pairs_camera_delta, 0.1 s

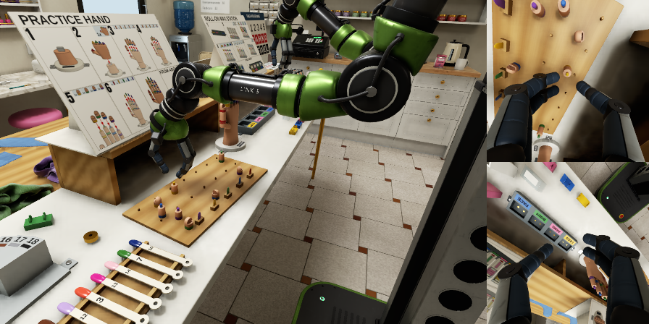R 135 -374 1088, -4 88 46, 42 44 -80, 45, tips 0 -31 146, 12 31 147, -12 31 147. L -176 18 722, -3 88 46, -98 -13 18, 25, tips 0 21 146, 12 -21 146, -12 -20 147. Base. Camera 433, 4 -89 -46

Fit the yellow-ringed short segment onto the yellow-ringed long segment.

R: position x=+6 y=-7 z=+1 rotation rx=+0.1 ry=+1.1 rz=+0.2 grip=-1 thumb thumb_x=+0 thumb_y=+0 thumb_z=+0 index index_x=+0 index_y=+0 index_z=+0 middle middle_x=+0 middle_y=+0 middle_z=+0 | L: position x=-2 y=+9 z=+1 rotation rx=-0.5 ry=-0.5 rz=+0.0 grip=+1 thumb thumb_x=+0 thumb_y=+0 thumb_z=+0 index index_x=+0 index_y=+0 index_z=+0 middle middle_x=+0 middle_y=+0 middle_z=+0 | base forward=+0 left=+0 turn_left=+0.0
